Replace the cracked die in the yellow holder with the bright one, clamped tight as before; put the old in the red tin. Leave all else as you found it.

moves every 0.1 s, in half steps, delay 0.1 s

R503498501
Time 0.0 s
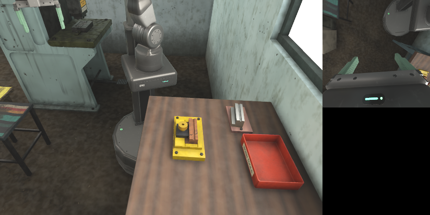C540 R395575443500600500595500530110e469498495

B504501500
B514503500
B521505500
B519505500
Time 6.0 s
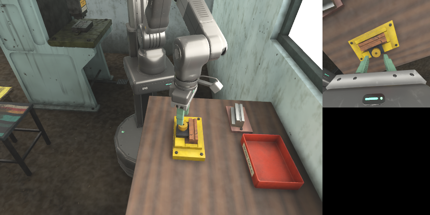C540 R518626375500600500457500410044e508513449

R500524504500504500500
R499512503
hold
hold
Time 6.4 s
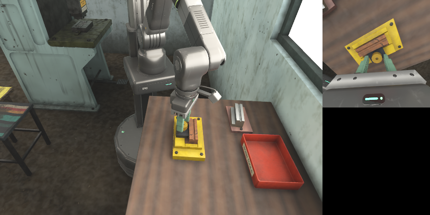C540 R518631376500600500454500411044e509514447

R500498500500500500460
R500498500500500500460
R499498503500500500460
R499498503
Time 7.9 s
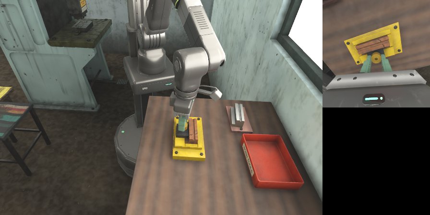C540 R518631375500600500482500402029e509514447

R502498504500400500500
R502498506500392500500
R502498506500390500500
R500498506500390500500
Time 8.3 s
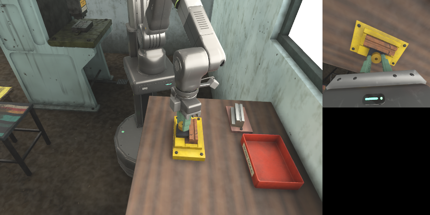C540 R518631375500600500557500417029e509514447

R500498506500390500500
R500498506500392500500
R500498506500392500500
R500498506500390500500
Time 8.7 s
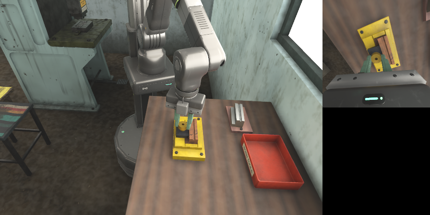C540 R518631375500600500599500484029e509514448

R500498506502390499500
R500498506502390499500
R500498506500392500500
R500498506500392500500
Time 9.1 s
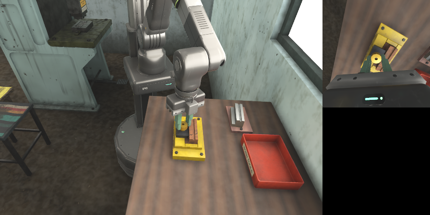C540 R518631375500600500585500553029e509514448

R499498507500390500500
R499498507500390500500
R498498505501390502500
R498498505501392502500
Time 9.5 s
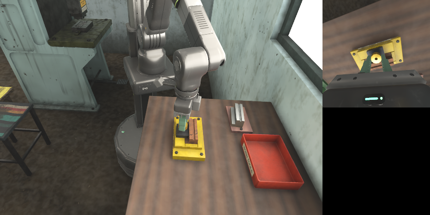C540 R518631375501600500519500598029e509514448

R498498505500392500500
R498498505500390500500
R500498504500390500500
R500498504500392500500
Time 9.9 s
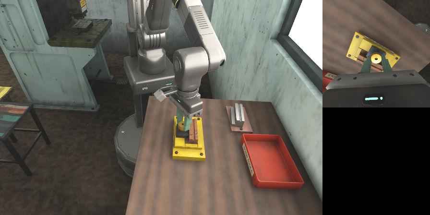C540 R518631375500600500433500575029e509514448

R500498504500394500500
R500498504498408501500
R500498504498430501500
R500498504500460500500
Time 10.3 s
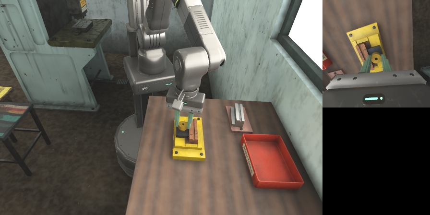C540 R518631375500600500403500522029e509514448

hold
hold
hold
R500500504500500500511
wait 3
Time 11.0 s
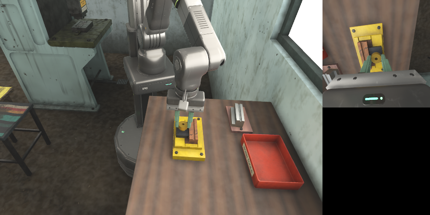C540 R518631375500600500401500511029e509514448

hold
hold
R500498500500514500500
R500498500500540500500
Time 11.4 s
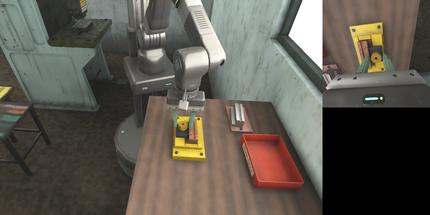C540 R518631376500600500401500512040e509514448

R498498501500570500500
R499498503500592500500
R499500503500604500500
R501500502500610500500
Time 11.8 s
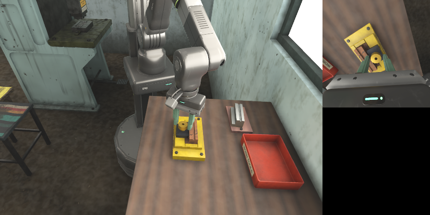C540 R518631376500600500417500556040e509514448

R500500500500610500500
R498498501500610500500
R499498503500610500500
R499498503500610500500
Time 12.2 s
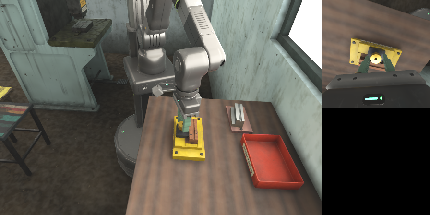C540 R518631376500600500485500599040e509514447

R501500502500610500500
R500500500500610500500
R498500501500610500500
R498498501500610500500
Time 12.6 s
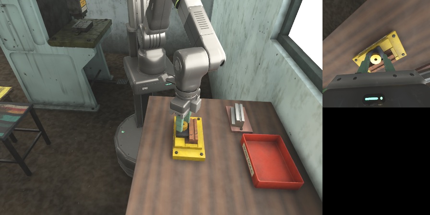C540 R518631375500600500571500570040e509514447

R499498503500610500500
R501498502500610500500
R501500502500610500500
R499500503500610500500
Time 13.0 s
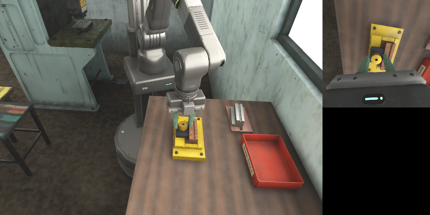C540 R518631376500600500600500505040e509514447

R498500501500610500500
R498498501500610500500
R501498502500610500500
R501498502500610500500
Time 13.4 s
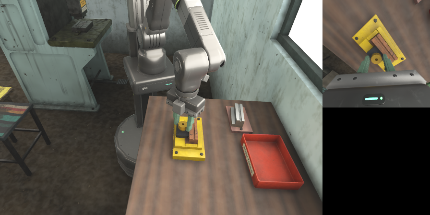C540 R518631375500600501563501422040e509514447

R501500502500610500500
R498500501498610501500
R498498501498610501500
R499498503500610500500
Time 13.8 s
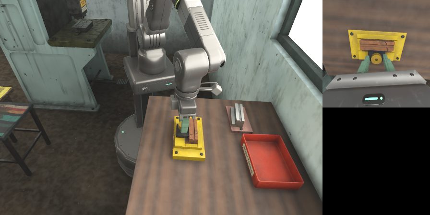C540 R518631375500600500495500400040e509515447

R499500503500600500500
R500500500500582500500
R500498500500554500500
R499498503500524500500
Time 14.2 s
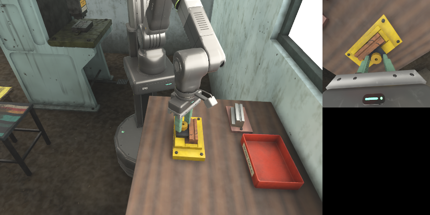C540 R518631375500600501426500433040e509515447

hold
hold
R500498500498500501460
hold
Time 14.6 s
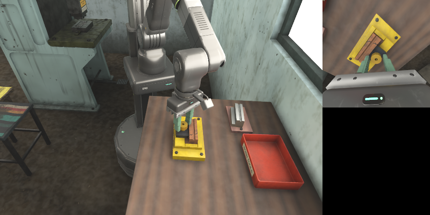C540 R518631375500600500422500437040e509515447

hold
hold
hold
hold
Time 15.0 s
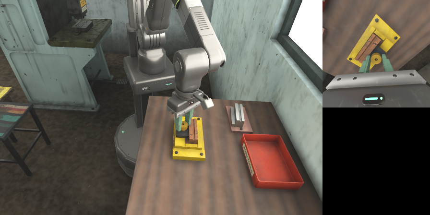C540 R518631375500600500422500438029e509514447

hold
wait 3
R499500503500472500500
R499500503500442500500
R499500503500416500500
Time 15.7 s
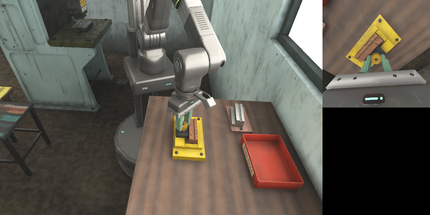C540 R518631375500600500432500427029e509514447

R499500503500398500500
R499500503500392500500
R499500503500390500500
R499500503500390500500
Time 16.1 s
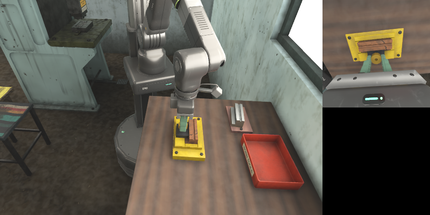C540 R518631375500600500511500401029e509514447

R499500503500390500500
R499500503500390500500
R499500503500390500500
R499500503500390500500
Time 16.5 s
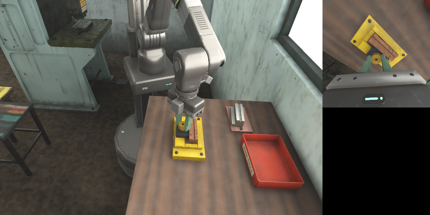C540 R518631375500600500581500442029e509514447

R499500503500390500500
R499500503500390500500
R499500503500390500500
R499500503500390500500
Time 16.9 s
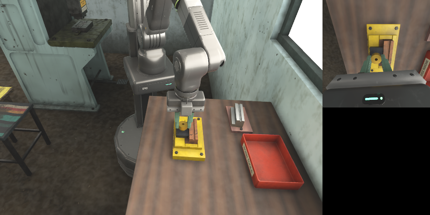C540 R518631375500600500599500511029e509514447

R499500503500390500500
R499500503500390500500
R499500503500390500500
R499500503500390500500
